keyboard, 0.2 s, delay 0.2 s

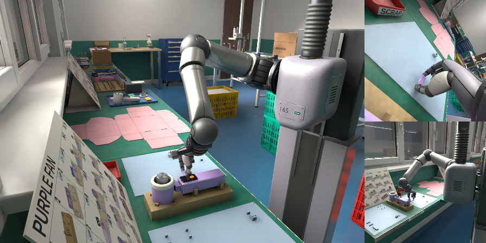R 12 427 696, 0 100 0, -38 0 93, 13, tips 13 22 104, 12 59 105, 5 37 53, -8 36 46. Base. Camera 448, 0 35 94, 100 -1 0

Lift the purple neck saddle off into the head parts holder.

> x13
